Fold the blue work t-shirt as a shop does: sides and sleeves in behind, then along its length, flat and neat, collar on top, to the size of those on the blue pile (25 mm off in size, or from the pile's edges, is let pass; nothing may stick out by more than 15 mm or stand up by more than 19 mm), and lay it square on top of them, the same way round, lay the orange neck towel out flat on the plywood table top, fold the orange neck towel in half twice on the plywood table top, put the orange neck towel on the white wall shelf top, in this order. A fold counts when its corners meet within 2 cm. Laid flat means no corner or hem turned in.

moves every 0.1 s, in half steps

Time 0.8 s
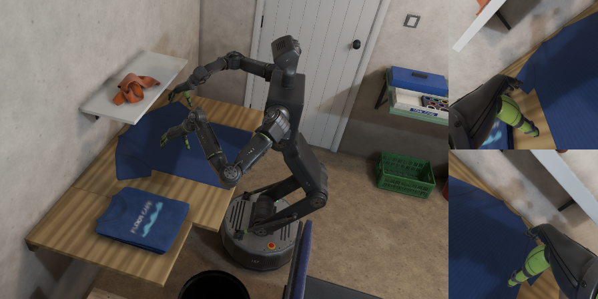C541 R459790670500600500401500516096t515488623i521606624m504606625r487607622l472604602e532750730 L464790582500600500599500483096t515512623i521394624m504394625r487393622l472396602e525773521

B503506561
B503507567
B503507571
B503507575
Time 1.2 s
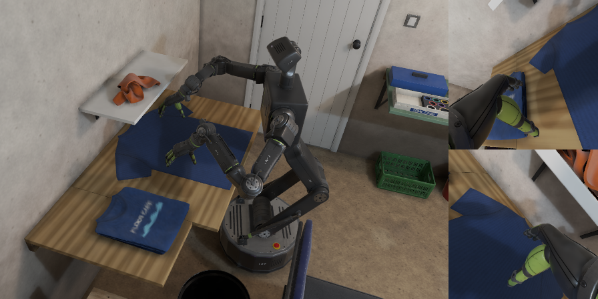C541 R451790639500600501400500496096t515488623i521606624m504606625r487607622l472604602e511750713 L474790553500600500600500504096t515512623i521394624m504394625r487393622l472396602e546773507

B504508579
B504508580
B504508581
B504508582
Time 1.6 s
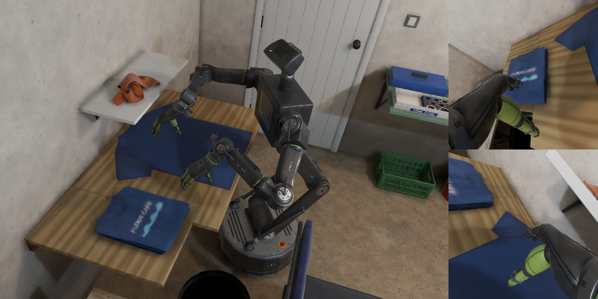C541 R451790600500600501404500471096t515488623i521606624m504606625r487607622l472604602e491750688 L493790523500600500596500528096t515512623i521394624m504394625r487393622l472396602e574773495

B504508580
B503508577
B503507573
B503507569
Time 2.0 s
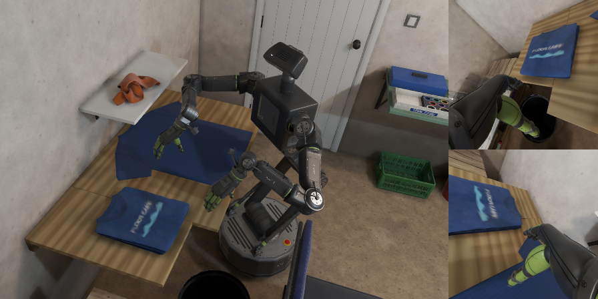C541 R459790565500600501413500450096t515488623i521606624m504606625r487607622l472604602e477750659 L518790499499600500587500549096t515512623i521394624m504394625r487393622l472396602e604773491

B503506564
B503505557
B503505550
B502504541
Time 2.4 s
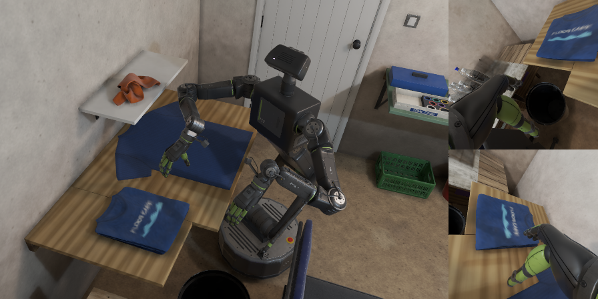C541 R470790541500600501423500437096t515488623i521606624m504606625r487607622l472604602e472750635 L539790486499600500578500563096t515512623i521394624m504394625r487393622l472396602e626773492

B502503533
B501502524
B501502515
hold
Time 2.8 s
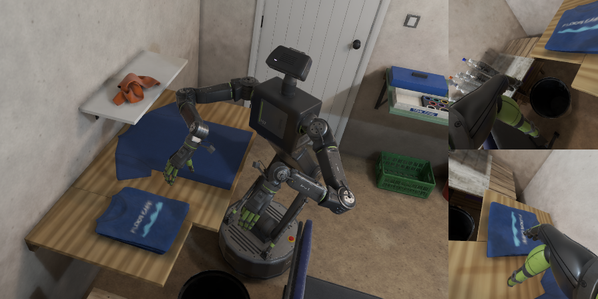C541 R475790533500600501427500432096t515488623i521606624m504606625r487607622l472604602e471750625 L548790482499600500574500568096t515512623i521394624m504394625r487393622l472396602e636773494

hold
hold
hold
hold
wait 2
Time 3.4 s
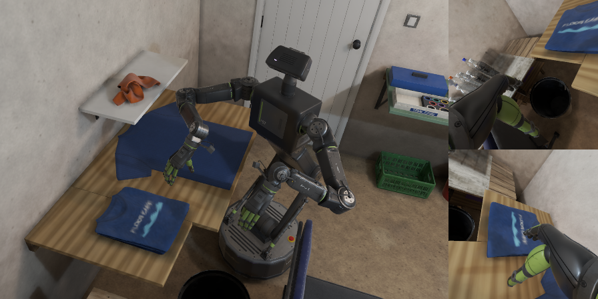C541 R475790533500600501427500432096t515488623i521606624m504606625r487607622l472604602e471750624 L547790482499600500574500568096t515512623i521394624m504394625r487393622l472396602e636773494

R502500502498500498500
R508502501497502494500
R514504500495502487500
R522504498494502479500e500504502
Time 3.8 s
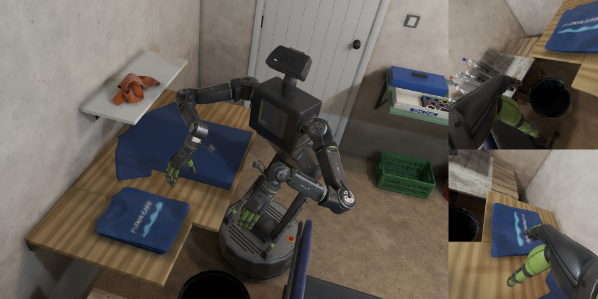C541 R477791532507600498426504433096t515488623i521606624m504606625r487607622l472604602e471751625 L547790482500600500574500568096t515512623i521394624m504394625r487393622l472396602e636773494

R530506497491504473500e499506506
R537506496488508466500e499510508
R545506495486510458500e499514508
R551502494487510452500e496512514
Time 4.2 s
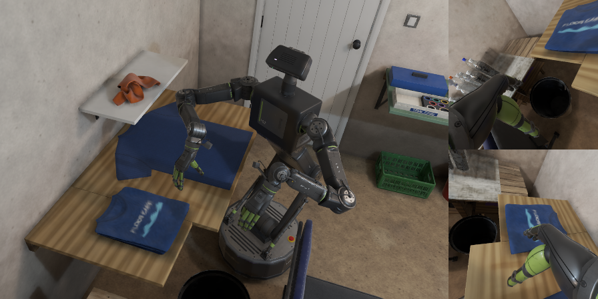C541 R487793530533594489425519436096t515488623i521606624m504606625r487607622l472604602e471753627 L547790482500600500574500568096t515512623i521394624m504394625r487393622l472396602e636773494

R555494492486514446500e499516512
R557484490484518440500e498518516
R558474488483520432500e498516518
R553464490484524426500e498520522
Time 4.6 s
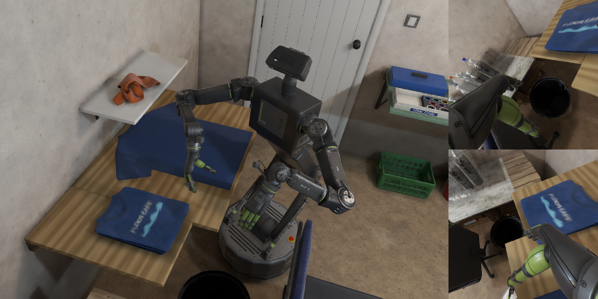C541 R501788527569567472433546442096t515488623i521606624m504606625r487607622l472604602e470756630 L547790482500600500574500568096t515512623i521394624m504394625r487393622l472396602e636773494

R547450489487528420500e500524522
R538438488487532414500e502528522
R524428486490534408500e501526524
R503420488493536403500e501524526
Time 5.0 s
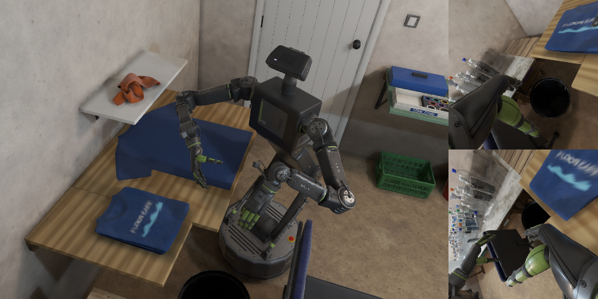C541 R509772523585510449461578451096t515488623i521606624m504606625r487607622l472604602e470761635 L547790482499600500574500568096t515512623i521394624m504394625r487393622l472396602e636773494

R483416490493538397500e501522528
R462416494495538395500e501520530
R440420497500538391500e503524530
R421430501502538388500e505526529
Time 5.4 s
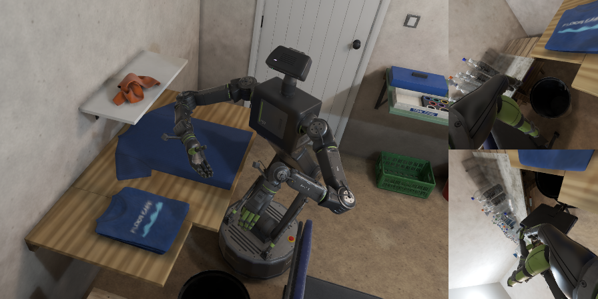C541 R497752520549451428517587453096t515488623i521606624m504606625r487607622l472604602e471765642 L547790482500600500574500568096t515512623i521394624m504394625r487393622l472396602e636773494

R407442504502538386500e507526527
R401462505503536382500e508526523
R405482504503534378500e509526513
R416508499506530376500e510528503
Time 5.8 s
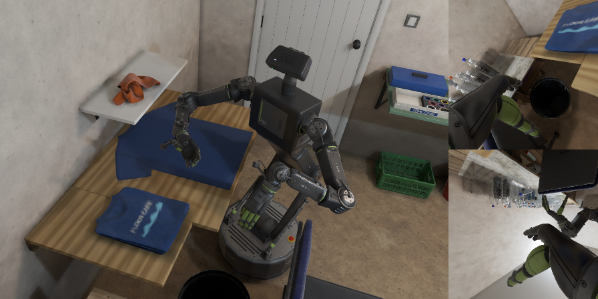C541 R473745520476442422568548444096t515488623i521606624m504606625r487607622l472604602e472770647 L547790483500600500574500568096t515512623i521394624m504394625r487393622l472396602e636773494

R430532494508526374500
R445558492512524373500
R458578493514526373500
R466592502517528379500
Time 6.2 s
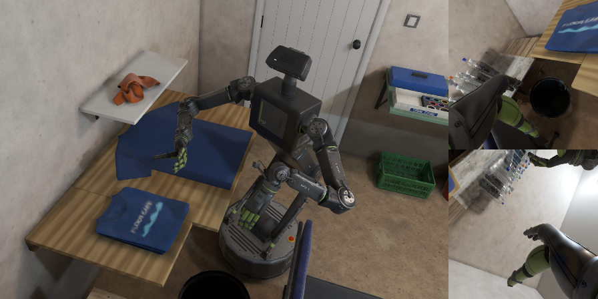C541 R460761518430499428571482431096t515488623i521606624m504606625r487607622l472604602e474776645 L547790482500600500574500568096t515512623i521394624m504394625r487393622l472396602e636773494

R468598517521532386500
R468592533521536398500
R469584545522538410500e508516501
R470572553521538422500e506512505
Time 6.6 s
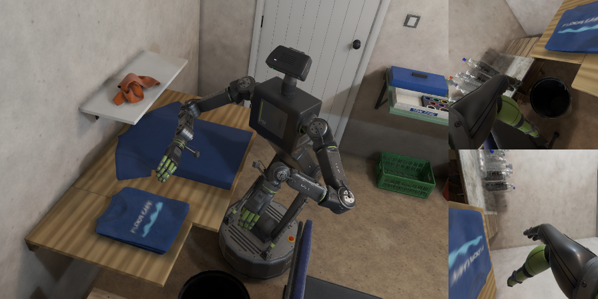C541 R453783526437561452525457413096t515488623i521606624m504606625r487607622l472604602e476780645 L547790482499600500574500568096t515512623i521394624m504394625r487393622l472396602e636773494

R473562559522538430500e503508506
R477552562521536438500e503506506
R483544565520534446500e501504508
R489536563519532452500e501502508
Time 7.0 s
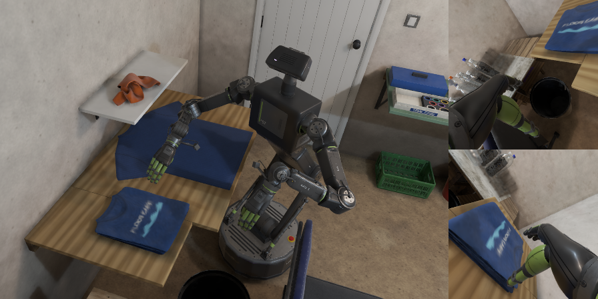C541 R449796540462590476484469406096t515488623i521606624m504606625r487607622l472604602e477781647 L547790482500600500574500568096t515512623i521394624m504394625r487393622l472396602e636773494

R495528560519528458500e501502506
R500522554518524462500e499498506
R503518549516522468500e500500504
R503512543513518473500e500500504
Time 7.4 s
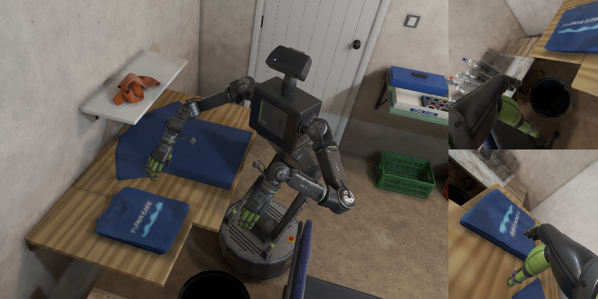C541 R450802551486599492461488409096t515488623i521606624m504606625r487607622l472604602e477782649 L547790483500600500574500568096t515512623i521394624m504394625r487393622l472396602e636773494

R506510537511514477500e500500504
R507506531510512481500e500500502
R506502523507510487500
R504500515505506490500
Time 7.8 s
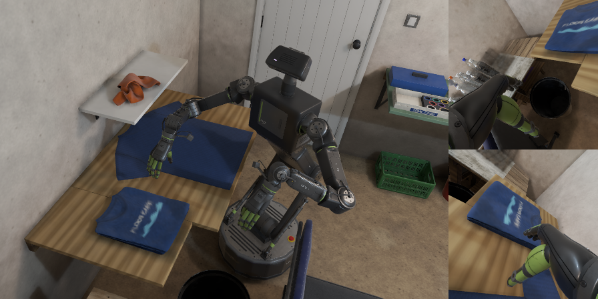C541 R451803557499600499453499412096t515488623i521606624m504606625r487607622l472604602e477782650 L547790483500600500574500568096t515512623i521394624m504394625r487393622l472396602e636773494

R503498508
hold
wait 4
R502496502
hold
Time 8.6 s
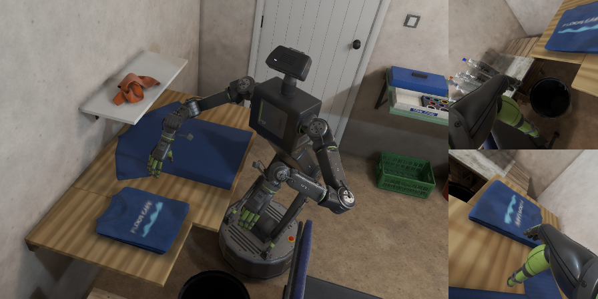C541 R452803558500600500453500412096t515488623i521606624m504606625r487607622l472604602e477781650 L547790483500600500574500568096t515512623i521394624m504394625r487393622l472396602e636773494

hold
hold
R500500504t500509501i500491501m500490500r500491500l500493504 L495494508500504500500t500491501i500509501m500509500r500510500l500507504
R500502504t500512501i500488501m500488500r500488500l500491505 L489492513500508500500t500489501i500512501m500512500r500512500l500509505
R500506504t500513501i500486501m500488500r500488500l501491504 L484490516500510500500t500487501i500514501m500512500r500512500l501509504
